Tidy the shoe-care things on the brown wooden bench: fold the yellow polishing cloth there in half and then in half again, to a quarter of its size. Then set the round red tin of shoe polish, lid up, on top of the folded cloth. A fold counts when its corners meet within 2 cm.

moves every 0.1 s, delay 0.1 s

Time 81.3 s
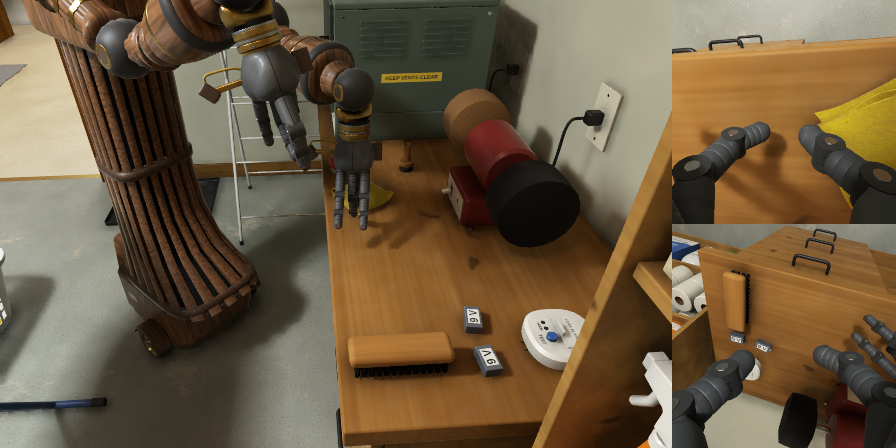C536 R485583404529594481470528591044t500469645i523602629m500530647r477603629e407565463 L506642458501599486500514599019t500520645i523397629m500483646r477400632e457572536

L503501507503463506500t500482492i500504503m500524488r500499499
L501503508503463507500t500504503i500499499m500489506r500495496
L500503508503464507500i500497497
L501503508503466506500i500496496m500489505
L500502506502479504500i500496496r500497497
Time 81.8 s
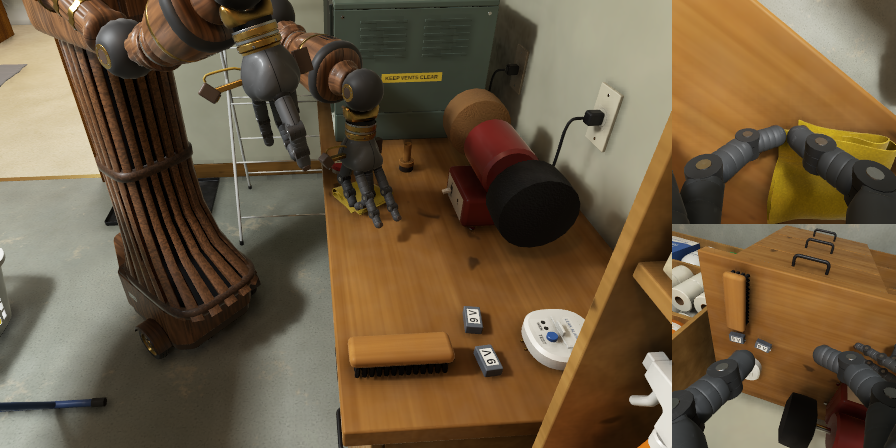C536 R485583404529594481470528591044t500469645i523602629m500530647r477603629e407565463 L507643462495599491434504575004t500513643i523401632m500491645r477400632e461569536

L500501502500493501500i500497498
L500500500i500498498
Li500496497r500497497
Li500498498
L499501503499498498500
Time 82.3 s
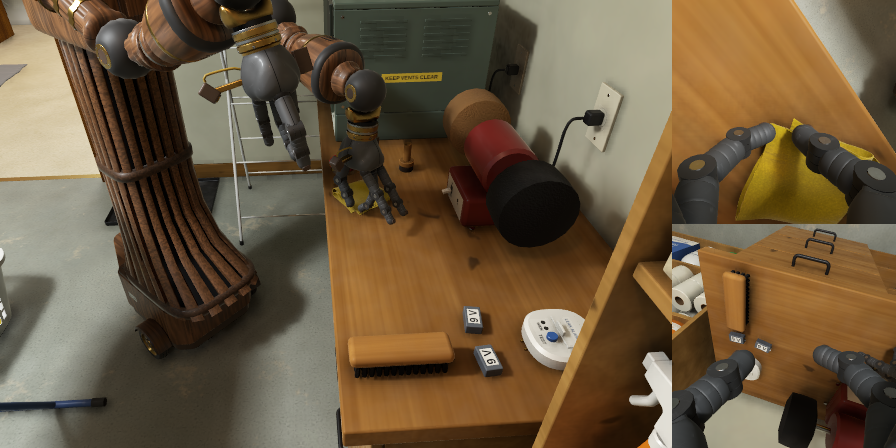C536 R485583404529594481470528591044t500469645i523602629m500530647r477603629e407565463 L507643463494599491421501561011t500515645i523399630m500486646r477400631e461570537

L498502507498495497500i500499499
L498504507498496498500
L500504502
L500505500
hold
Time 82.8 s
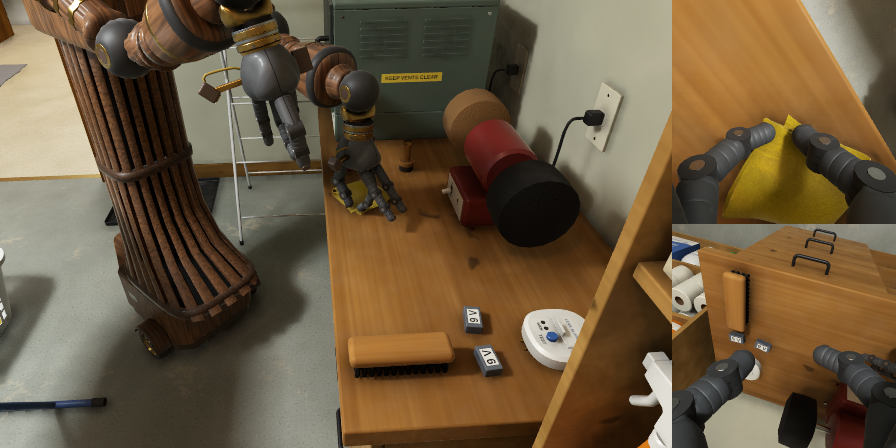C536 R485583404529594481470528591044t500469645i523602629m500530647r477603629e407564463 L507645465498599488418505557012t500515645i523399630m500486646r477400631e457578540

L500502500
hold
hold
hold
L500499501t500501500
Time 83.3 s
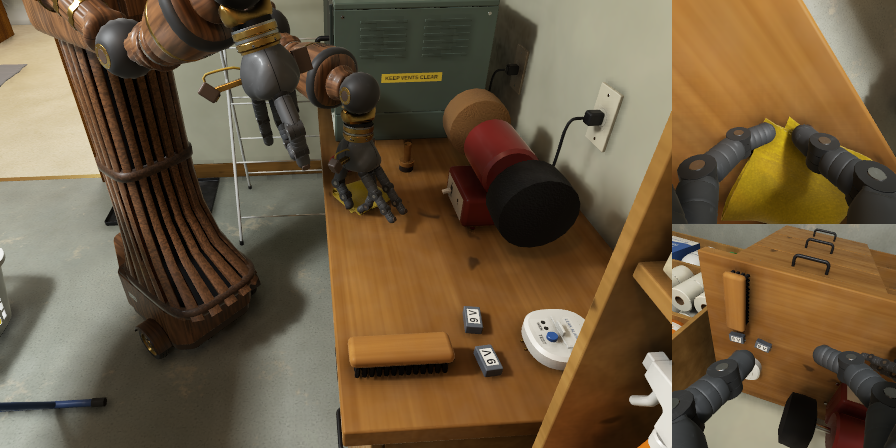C536 R485583404529594481470528591044t500469645i523602629m500530647r477603629e407565463 L507646465498599488418505557011t500515645i523398630m500486646r477400631e457577539

L500496501501500499500t500501501
L500496500506500497500
L500498500510500495500
L500500500507500496500
L500502500
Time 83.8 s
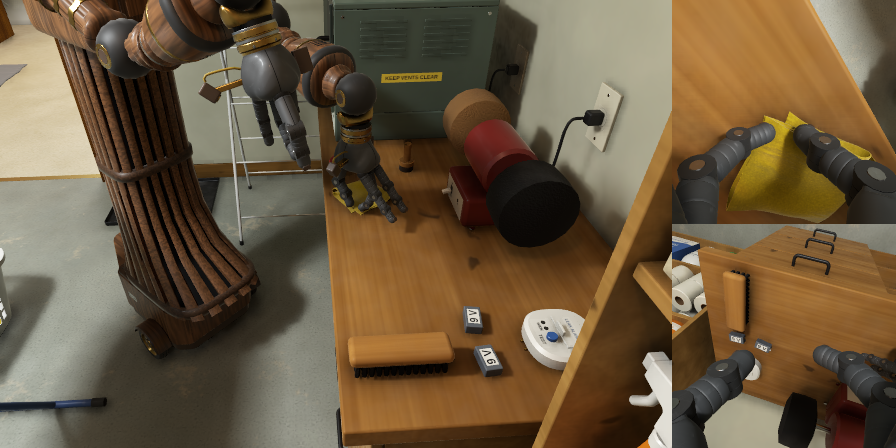C536 R485583404529594481470528591044t500469645i523602629m500530647r477603629e407565463 L507645465502600498418503558013t500516645i523398630m500486646r477400631e458573536

L500502500
L500502501t500500499
hold
hold
hold
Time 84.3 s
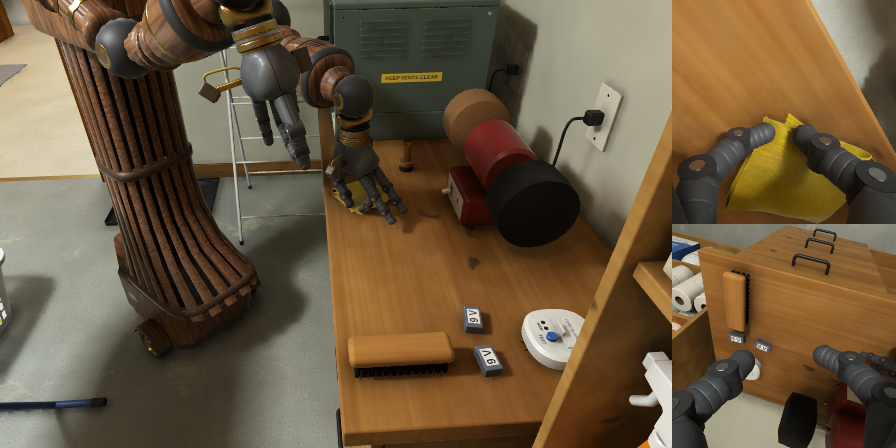C536 R485583404529594481470528591044t500469645i523602629m500530647r477603629e407565463 L507646465503600499418503558012t500516645i523398630m500486646r477400631e458571535

hold
Lt500497500i500499499m500504500r500498498
Lt500496500
L500501500m500505500
Lt500496500m500505500
Lt500496500m500505500
Lt500496500m500505500
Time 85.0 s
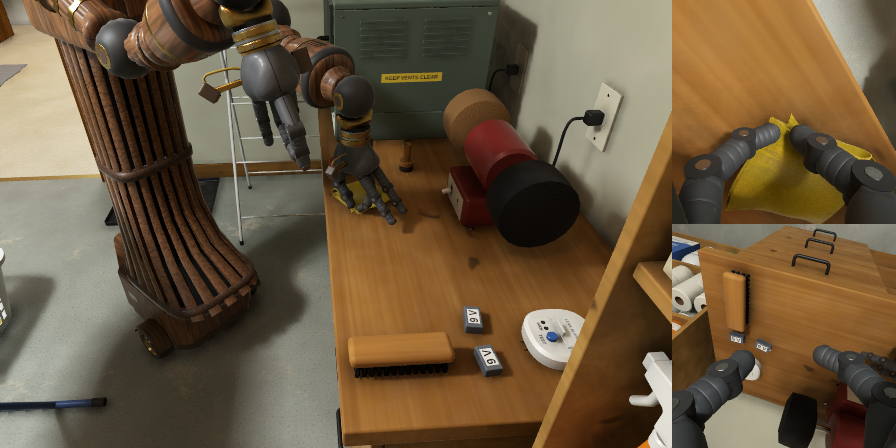C536 R485583404529594481470528591044t500469645i523602629m500530647r477603629e407565463 L507646465503600499418503558005t500513644i523399631m500490646r477401632e458571535

Lt500496500m500505500
Lt500496500m500505500
Lt500496500m500506500
Lt500495500m500506499
Lt500495500m500505499
Lt500494500
Lt500497499m500505498
Lt500494497i500501501m500511495r500499499
Lt500493497i500504503m500512495r500502501
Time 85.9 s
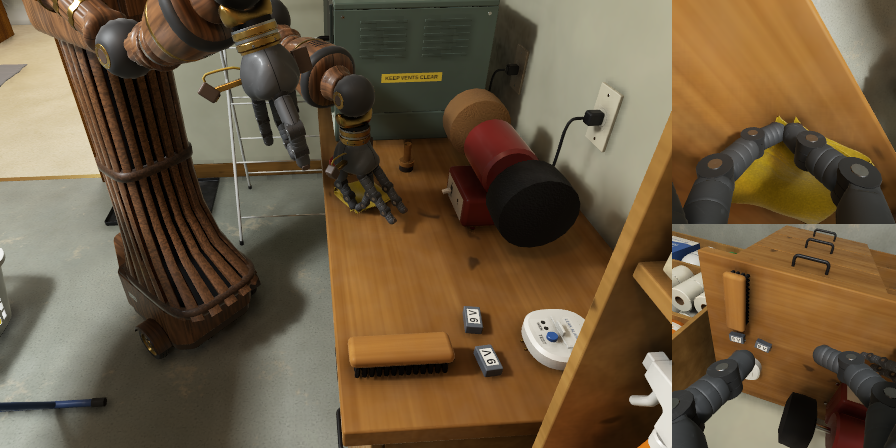C536 R485583404529594481470528591044t500469645i523602629m500530647r477603629e407565463 L507645465503600499418503558000t500507646i523399631m500494648r477401632e458571535

Li500505504r500503503
Li500505504r500503502
Li500506504
Li500505504r500501501
Li500504503r500504503
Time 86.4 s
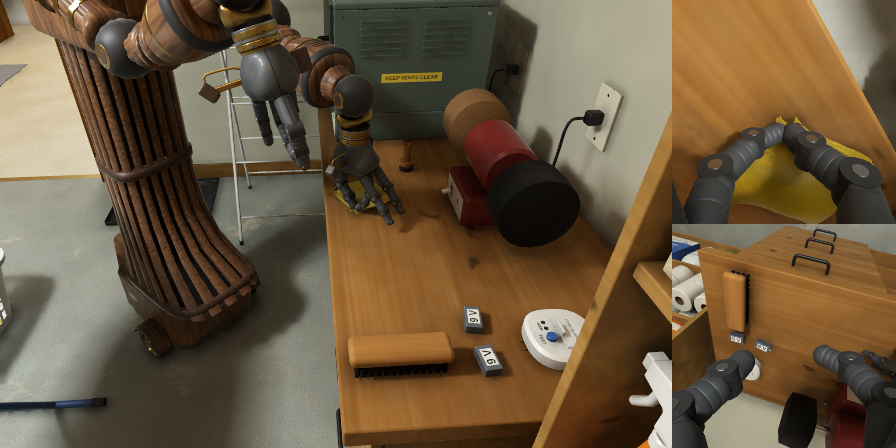C536 R485583404529594481470528591044t500469645i523602629m500530647r477603629e407565463 L507645465503600499418503558000t500507646i523405636m500495648r477406636e458571535

Li500503502
Li500500499r500501501
L500501501i500500499r500501500
L499499501i500502501r500499499
L499497501t500494497i500504503
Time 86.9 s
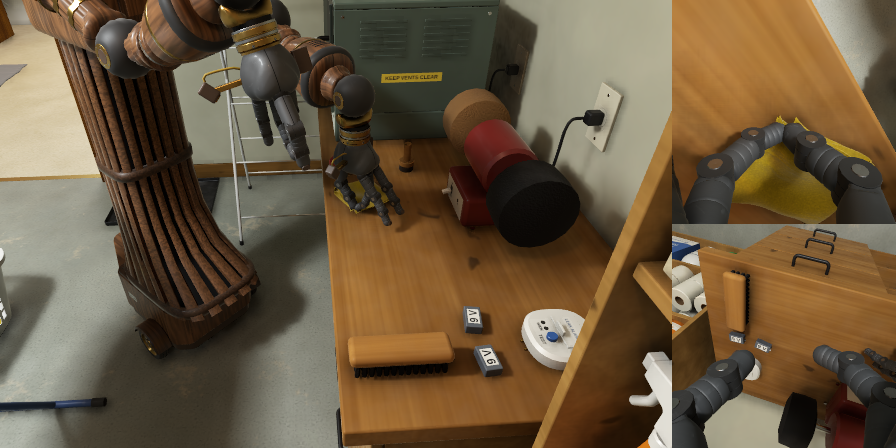C536 R485583404529594481470528591044t500469645i523602629m500530647r477603629e407565463 L507645465503600499418503558000t500507646i523409638m500495648r477408638e458571535

L499496500r500503501
L499495500
L499492500r500504502
L499487500
L500482501r500501501
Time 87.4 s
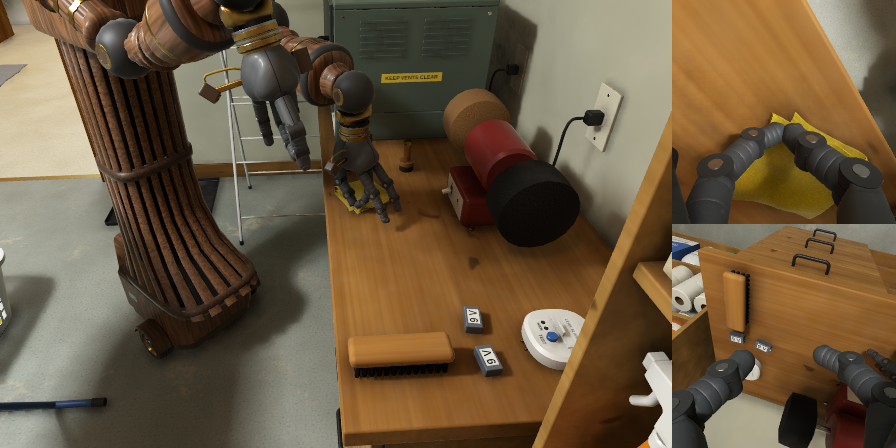C536 R485583404529594481470528591044t500469645i523602629m500530647r477603629e407565463 L507643465503600499418503558000t500507646i523413641m500494648r477412640e457573536

L502477502i500500499r500501501
L503475503t500498499i500496497m500502498r500496498
L502484502i500491494r500491494
L500495501t500498499i500488492m500502498r500489493
Lt500497499i500490493m500505498r500491493
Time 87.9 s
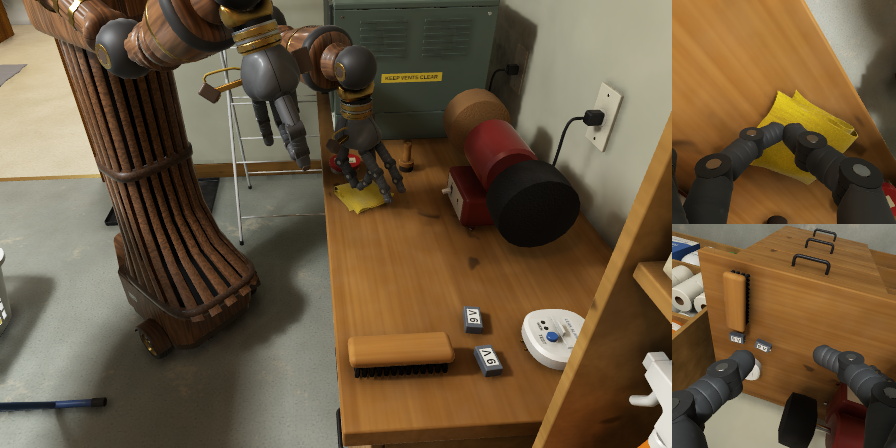C536 R485583404529594481470528591044t500469645i523602629m500530647r477603629e407564463 L508632466503600499418503558000t500507646i523410638m500493648r477409638e456574536

Li500495496m500506497r500495496
Lt500496498r500498499
hold
Lt500497498i500501500r500501501
Li500502501m500506497r500501500
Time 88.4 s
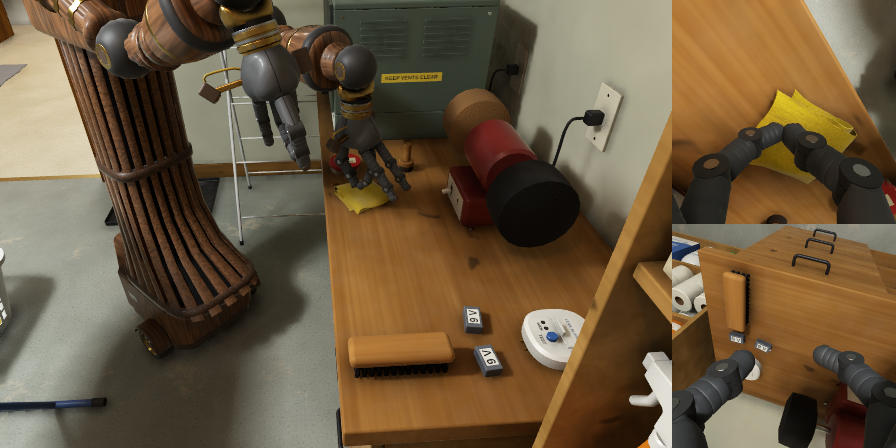C536 R485583404529594481470528591044t500469645i523602629m500530647r477603629e407565463 L508632466503600499418503558000t500507645i523401632m500493648r477400632e456574536

Lt500497498i500503502m500507497r500500499
Li500502502r500499499
L499504501500503500500t500498499i500501501m500505498r500496497
L499511501500508500500t500503500i500497498m500499499
L498515501500510500500t500508500i500494496m500494500
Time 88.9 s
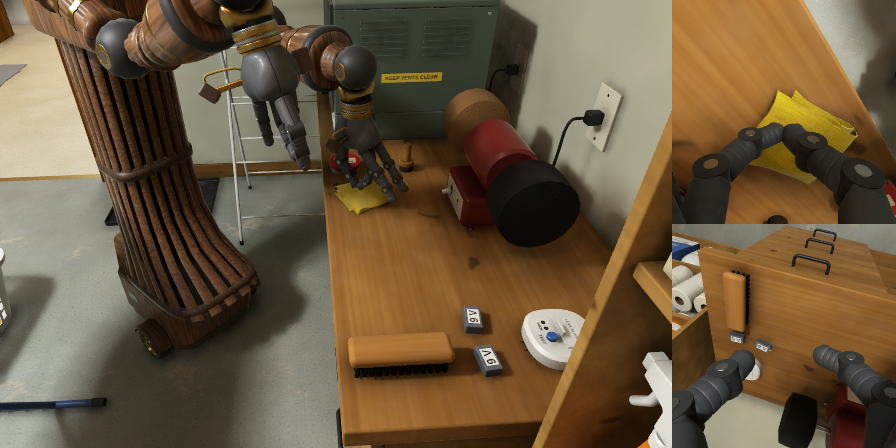C536 R485583404529594481470528591044t500469645i523602629m500530647r477603629e407565463 L508633466503600499419503559000t500507645i523404634m500493647r477404635e455574536

L498515501499509500500t500508500i500494495m500493500r500496496
L498515502499509500500t500506500r500496496
L498515502499510500500m500497500
L499513501500507500500t500501500r500497498
L500510501
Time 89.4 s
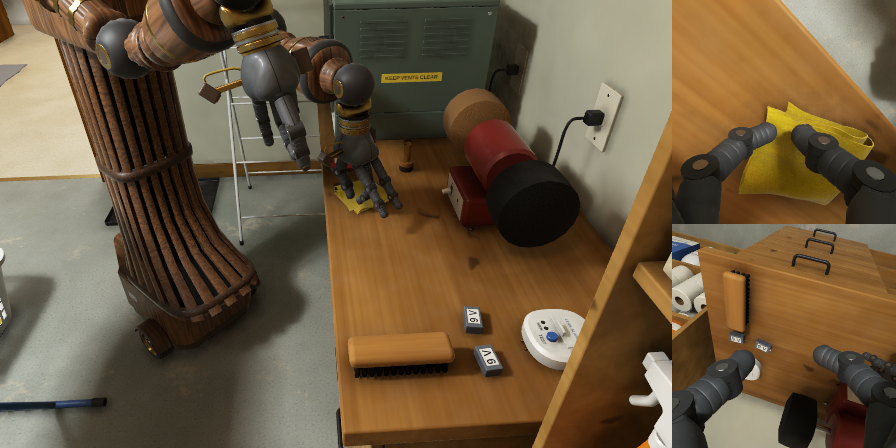C536 R485583404529594481470528591044t500469645i523602629m500530647r477603629e407565463 L507642467502600497432504573010t500515645i523398629m500487647r477401633e455576537

L500506500t500499500m500501500r500496496
L500504500r500498498
L500503500
L499504500
hold
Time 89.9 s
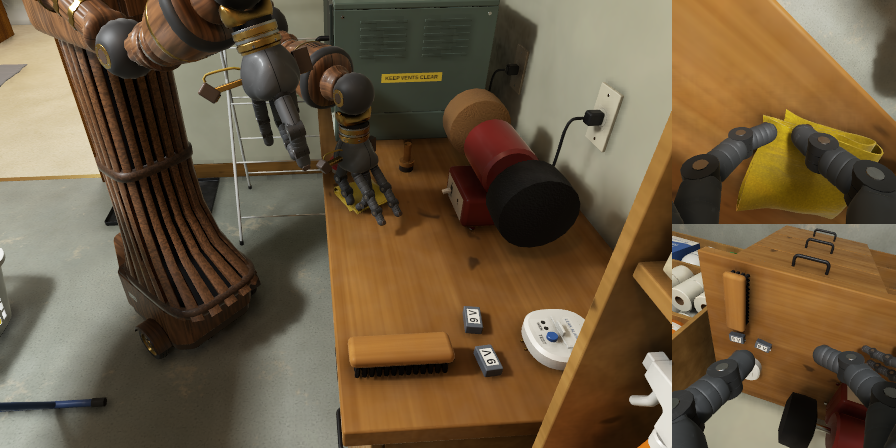C536 R485583404529594481470528591044t500469645i523602629m500530647r477603629e407564463 L507645467502600498434503575010t500515645i523397629m500487647r477398629e456575537

L500504500
hold
hold
L500504501496499500500
L500503502493499501500
L499504502492499502500t500500501
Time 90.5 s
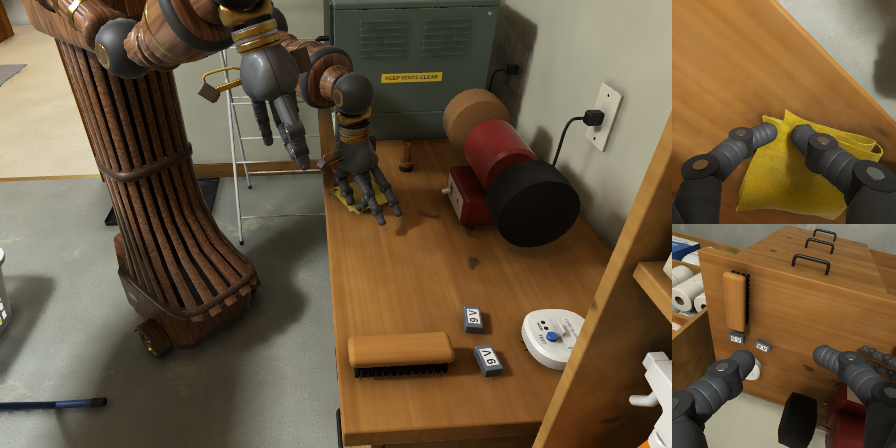C536 R485583404529594481470528591044t500469645i523602629m500530647r477603629e407565463 L507645467502600495433505574009t500514644i523397629m500487647r477398629e455577538

L500504502493499502500
L500505502494499501500t500501501
L499505501495499500500t500502501
hold
hold
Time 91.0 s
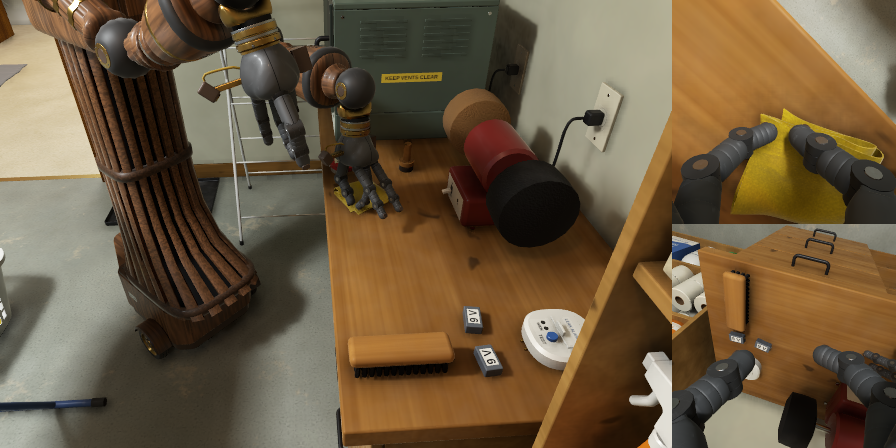C536 R485583404529594481470528591044t500469645i523602629m500530647r477603629e407564463 L507645467501599483432513572008t500513644i523397629m500487647r477398629e452585543

Lt500503502
L500505500t500504502
hold
L499501500t500504502
L499497501500499501500t500504502
L501490501t500504502
L502483503500500501500
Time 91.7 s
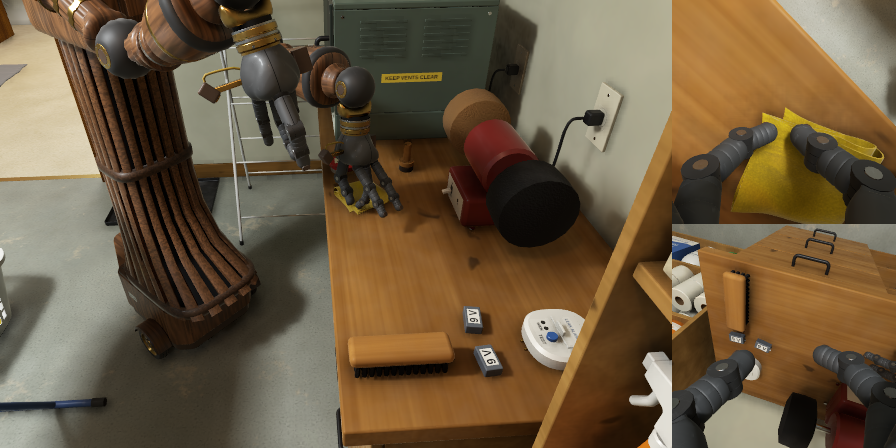C536 R485583404529594481470528591044t500469645i523602629m500530647r477603629e407565463 L507644467500599483431513571009t500515645i523397629m500487647r477398629e452585544

L504476504t500500499
L507473505500500499500t500498499
L506482503
hold
L500499500
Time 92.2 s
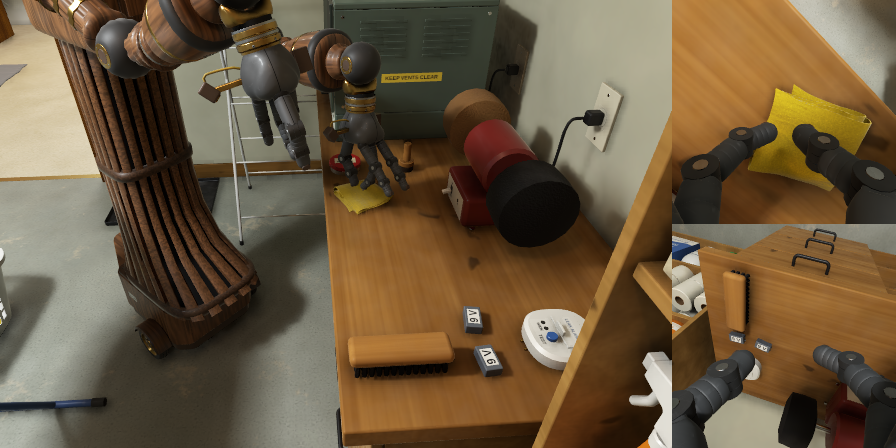C536 R485583404529594481470528591044t500469645i523602629m500530647r477603629e407564463 L509633469501598483431513571010t500515646i523397629m500487647r477398629e453585544

hold
Lm500499500
Lt500508502i500504503m500491502r500504503
Lt500528506i500513510m500472505r500513509
Lt500544504i500522515m500457503r500522514
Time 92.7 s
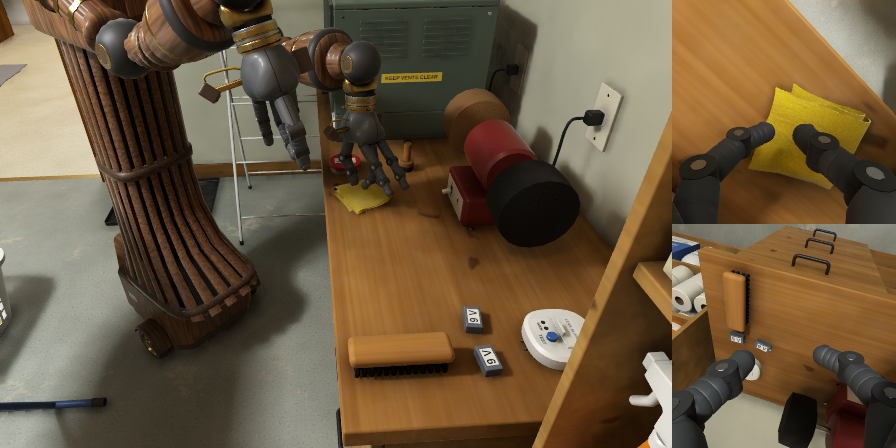C536 R485583404529594481470528591044t500469645i523602629m500530647r477603629e407565463 L509633469501599483431513571018t500518646i523400631m500483648r477400631e453585544

Lt500550498i500524514m500455498r500523513
Lm500464495r500517509
Lt500525494m500478495
Lt500513496
hold
